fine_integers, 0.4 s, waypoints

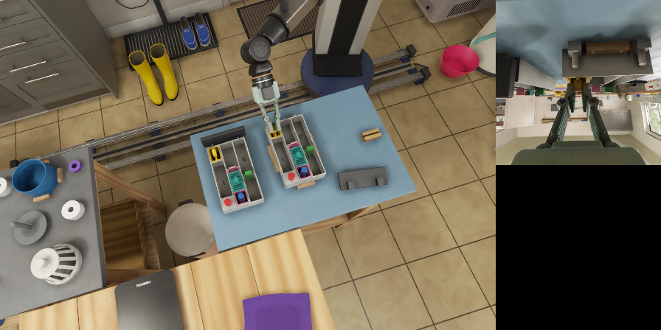R 762 -363 64, 73 27 -63, -34 94 0, 10. Base. Camera 1183 -360 882, -34 -9 -94, -7 100 -7
76164,-36295,6407,-3950,22231,1895,1023,0,0,0

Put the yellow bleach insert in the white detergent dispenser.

76164,-36294,6407,-3972,22160,1836,2114,8,-9,0
